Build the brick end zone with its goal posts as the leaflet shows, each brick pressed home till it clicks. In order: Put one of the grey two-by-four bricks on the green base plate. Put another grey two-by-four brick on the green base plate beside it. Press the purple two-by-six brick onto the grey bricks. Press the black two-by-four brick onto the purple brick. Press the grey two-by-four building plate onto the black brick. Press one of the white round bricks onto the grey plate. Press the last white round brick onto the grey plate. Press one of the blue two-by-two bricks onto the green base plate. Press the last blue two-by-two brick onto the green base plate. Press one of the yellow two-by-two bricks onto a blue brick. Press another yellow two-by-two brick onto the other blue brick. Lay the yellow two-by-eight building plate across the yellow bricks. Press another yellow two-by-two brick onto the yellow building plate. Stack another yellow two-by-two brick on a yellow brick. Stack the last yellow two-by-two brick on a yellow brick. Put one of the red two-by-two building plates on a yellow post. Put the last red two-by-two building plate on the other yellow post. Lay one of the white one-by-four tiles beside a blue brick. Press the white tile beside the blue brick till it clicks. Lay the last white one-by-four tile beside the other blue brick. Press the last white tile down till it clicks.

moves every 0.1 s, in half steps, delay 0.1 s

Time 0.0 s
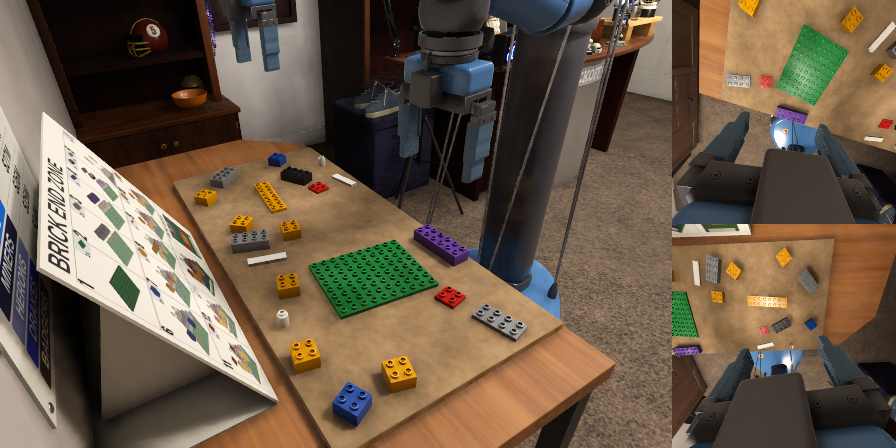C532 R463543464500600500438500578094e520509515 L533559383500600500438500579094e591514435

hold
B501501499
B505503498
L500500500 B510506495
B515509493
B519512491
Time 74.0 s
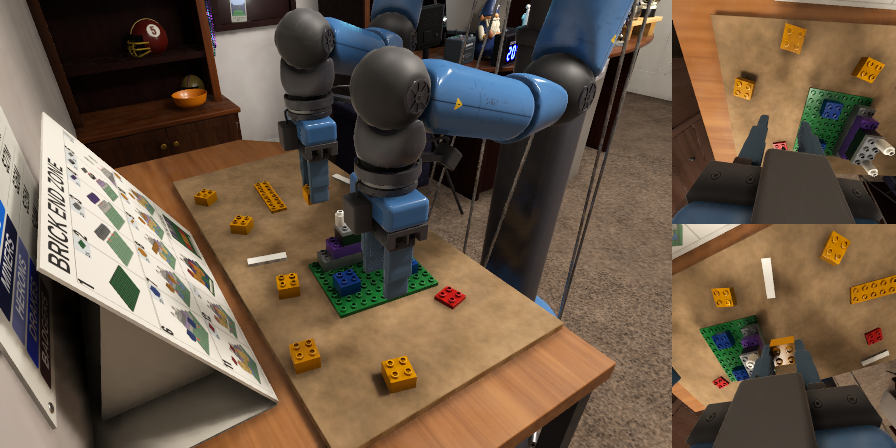C532 R490581406500600500466500594030e526536476 L513585356500600500462500593044e575542403

R577478449500498500500 L554492408
R578488447500496500500 L552496415498502499500
R578500447 L548498421498502499500
R574522449498498499500 L539500434
R567542456498496499500 L529504452
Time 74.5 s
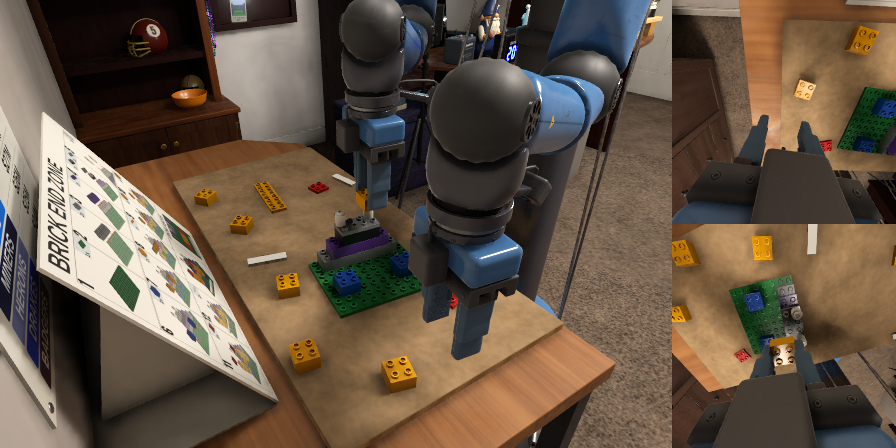C532 R511577391499600500463499593030e533532467 L527583331500600500464500593044e577539392

R545556470 L518506471
R523560484500498500500 L509506484
R509548494 L502502494
R503534500
R500524500
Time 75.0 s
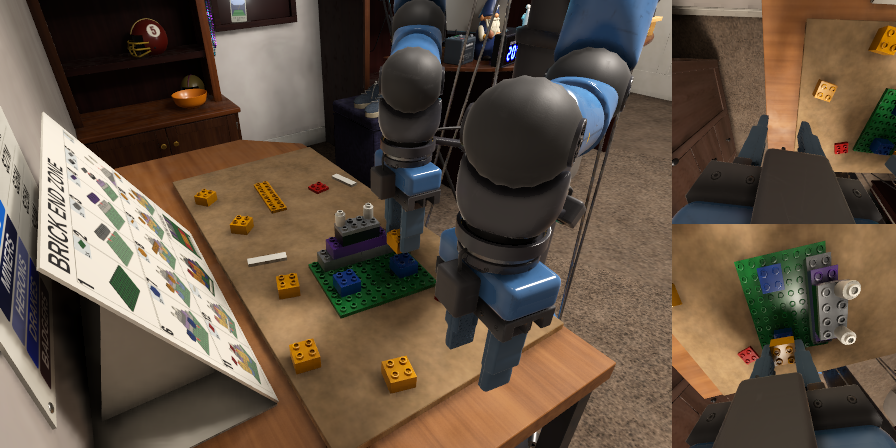C532 R522591384500600501461499592030e537530462 L532584323500600500464500593044e577538388

R500516500 L502500501500502500500
R500508500
R499506502
hold
hold
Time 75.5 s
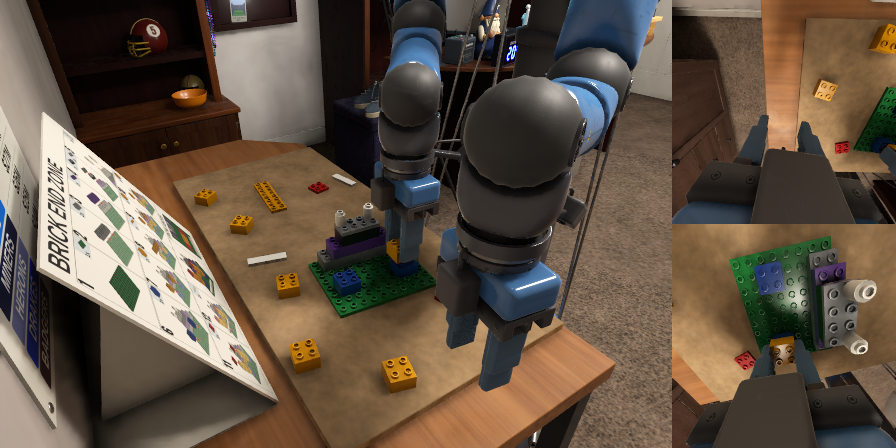C532 R522595384500600500461500592030e537530462 L532584323500600500465500594044e577538388

hold
R503500502
R507504505
R507508505
R506510502
R504508501
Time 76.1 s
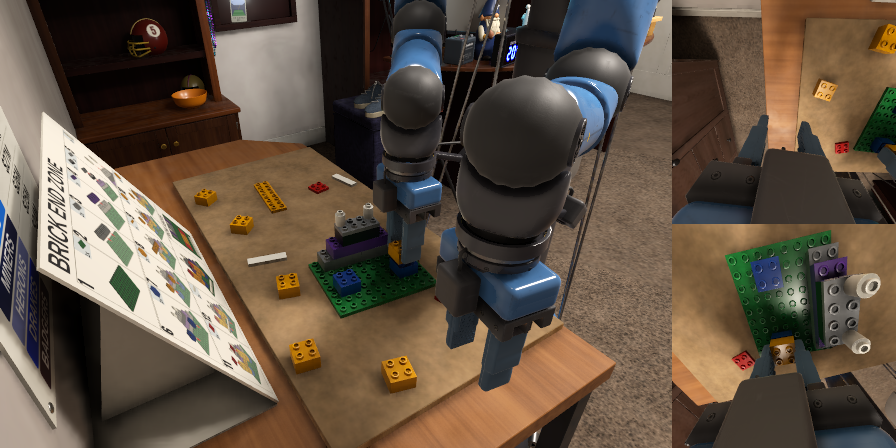C532 R523596385500600500461500592030e538530463 L532584323500600500465500594044e577538388

R503504502
hold
R503504502
R503516502
R503526502
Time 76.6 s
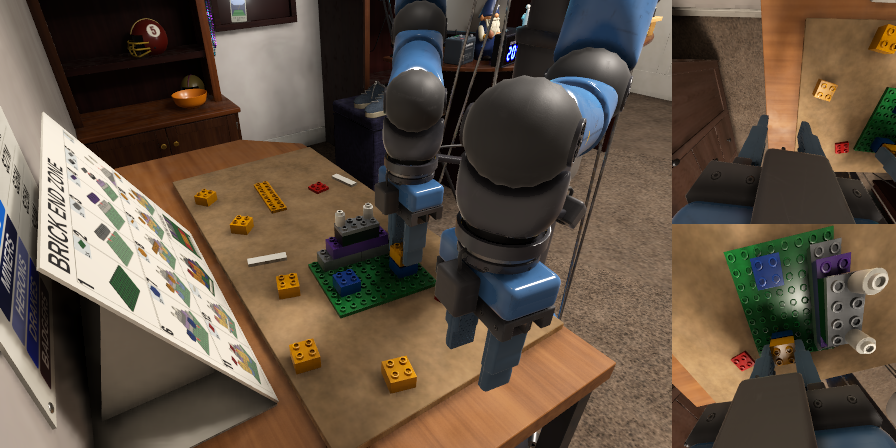C532 R524597385499600500461500592030e538530463 L532584323500600500465500594044e577538388

R502524504
hold
hold
hold
R502512504
